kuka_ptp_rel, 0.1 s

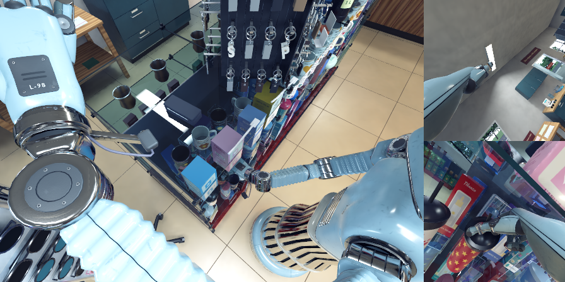R joints 20 6 -48 89 -36 -65 69, 526 36 465, 22 1 -98, 97 -9 22, 48, tips 76 58 113, 28 121 134, 6 124 127, -9 58 72, -21 59 66. L joints 145 72 -137 58 -146 -25 -91, 664 289 1260, 80 -17 -57, -47 40 -79, 54, tips 57 -141 61, 29 -204 87, 5 -218 91, -20 -206 88, -45 -176 76. Torso joints 507. Camera 301 339 1428, 35 -34 -87, -76 -64 -5

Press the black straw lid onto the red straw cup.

R: PTP_REL {A1 -0.05, A2 0.06, A3 0.04, A4 0.33, A5 0.08, A6 -0.17, A7 -0.20}
R: GRIP(46.9)
L: PTP_REL {A1 0.11, A2 0.06, A3 -0.03, A4 0.13, A5 -0.03, A6 0.06, A7 0.00}
L: GRIP(54.0)
